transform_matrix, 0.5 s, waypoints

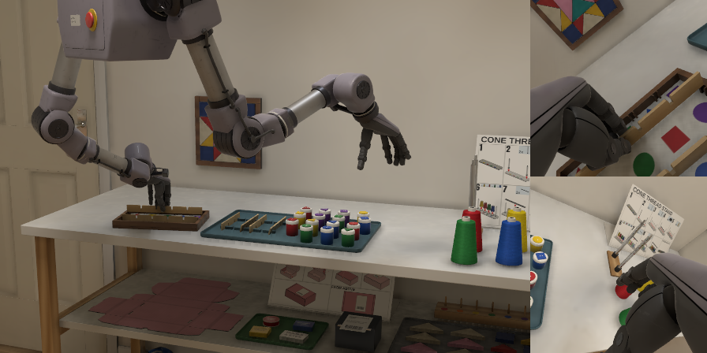R 576 -268 262, 0 0 -100, 100 0 0, 96, tips 15 -12 123, 26 105 124, 5 106 125, -16 106 122, -40 102 103. L 348 430 45, 12 6 -99, -81 -57 -13, 0, tips 16 -41 124, 21 -54 126, 5 -53 125, -11 -51 121, -29 -50 110. Base. Camera -794 -1573 610, 60 78 -20, 79 -61 0
right matrix: 0.000 1.000 0.000 0.576 1.000 0.000 0.000 -0.268 0.000 0.000 -1.000 0.262; gripper: 0.096; thumb: 0.015 -0.012 0.123; index: 0.026 0.105 0.124; middle: 0.005 0.106 0.125; ring: -0.016 0.106 0.122; little: -0.040 0.102 0.103
left matrix: 0.578 -0.808 0.118 0.348 -0.816 -0.575 0.061 0.430 0.019 -0.132 -0.991 0.045; gripper: 0.000; thumb: 0.016 -0.041 0.124; index: 0.021 -0.054 0.126; middle: 0.005 -0.053 0.125; ring: -0.011 -0.051 0.121; little: -0.029 -0.050 0.110
base: 0.000 0.000 0.000

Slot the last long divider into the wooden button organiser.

right matrix: 0.000 1.000 0.000 0.576 1.000 0.000 0.000 -0.267 0.000 0.000 -1.000 0.262
left matrix: 0.578 -0.807 0.119 0.348 -0.816 -0.575 0.060 0.430 0.020 -0.132 -0.991 0.033; thumb: 0.020 -0.074 0.107; index: 0.019 -0.030 0.114; middle: 0.005 -0.047 0.122; ring: -0.011 -0.045 0.118
